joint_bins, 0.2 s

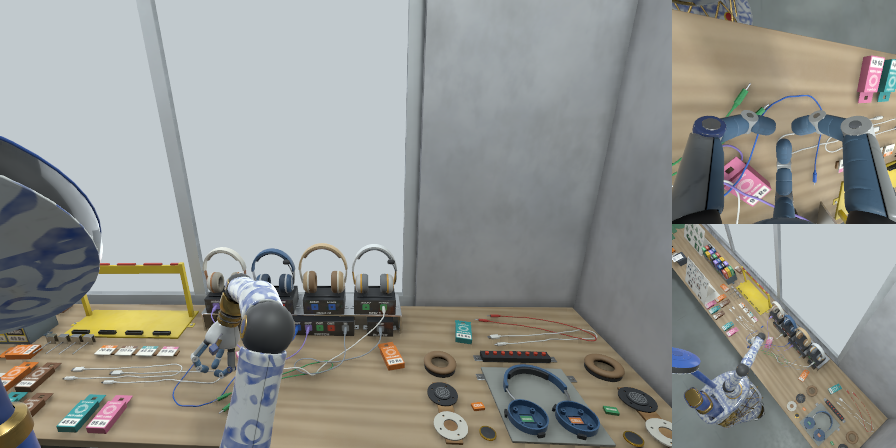R joints 34 26 60 97 3 74 -40, 433 180 101, -23 36 -90, 47 85 22, 20, tips 0 -19 132, 16 9 133, -16 9 133. Torso joints 325. Base. Camera -312 -239 784, 94 8 -33, 7 -100 -4

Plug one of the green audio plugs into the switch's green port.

129 149 127 111 109 154 89 38 128 128 128 128 128 128 128 128 128 128 128 128 128
